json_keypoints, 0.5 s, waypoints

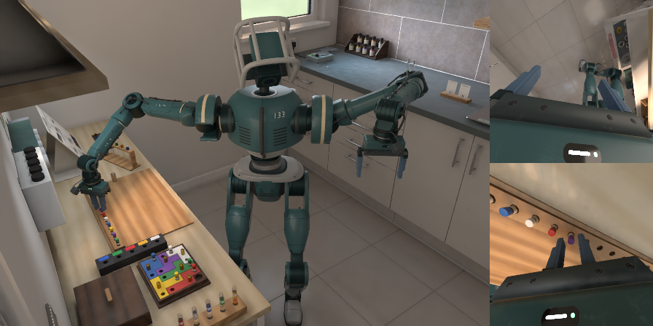R 206 -671 59, 0 0 -100, -18 -98 0, 25. L 345 380 355, 0 0 -100, 0 -100 0, 110. Base. Camera 1408 141 1013, -85 -14 -51, -14 99 -4
{"right": {"points": [206.0, -670.9, 179.2, 209.8, -648.9, 59.1, 201.7, -693.6, 59.3]}, "left": {"points": [344.8, 380.3, 475.3, 344.8, 315.3, 355.3, 344.8, 445.3, 355.2]}, "base": [0.0, 0.0, 0.000]}

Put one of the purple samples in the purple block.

{"right": {"points": [205.5, -670.9, 170.1, 209.7, -648.7, 50.1, 201.6, -693.5, 50.1]}}
